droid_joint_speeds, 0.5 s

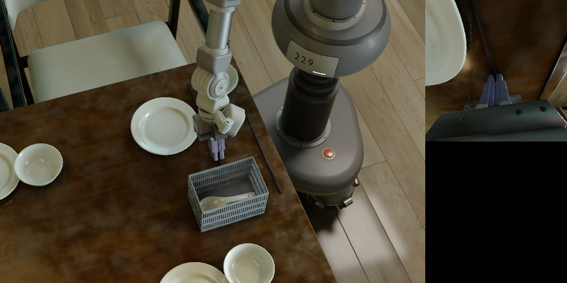R joints 38 54 24 105 -2 17 -67, 536 -106 16, 24 24 -94, -71 71 0, 5. Torso joints 107. Camera 1386 217 1563, -48 -19 -85, -43 90 4

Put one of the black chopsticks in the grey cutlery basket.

[0.01, -0.26, 0.02, 0.04, 0.11, 0.16, 0.02, 1.00, 0.001]
